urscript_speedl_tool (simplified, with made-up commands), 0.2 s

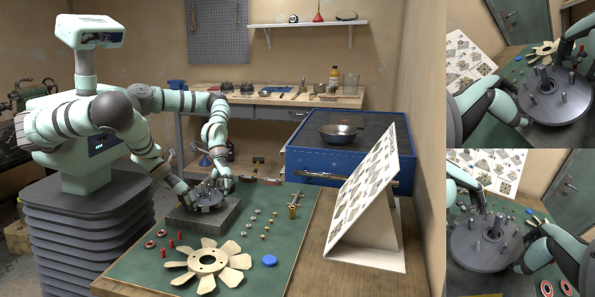R -120 510 981, 27 94 22, 64 -1 -77, 23, tips 10 15 104, 12 65 105, 5 37 61. L -36 510 1050, -26 94 -21, -64 0 77, 27, tips 10 -11 104, 12 -65 105, 5 -37 61. Base. Camera 583, -1 32 95, 100 4 0

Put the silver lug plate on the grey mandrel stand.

right: speedl(in_tool([-0.012, -0.001, 0.030, 0.00, 0.00, 0.00]), a=5)
right: rq_move(194)
right: set_thumb([0.000, 0.000, 0.000])
right: set_index([0.000, 0.000, 0.000])
right: set_middle([0.000, 0.000, 0.000])
left: speedl(in_tool([-0.011, 0.001, 0.028, 0.00, 0.00, 0.00]), a=5)
left: rq_move(182)
left: set_thumb([0.000, 0.000, 0.000])
left: set_index([0.000, 0.000, 0.000])
left: set_middle([0.000, 0.000, 0.000])
set_base([0.000, 0.000, 0.00])
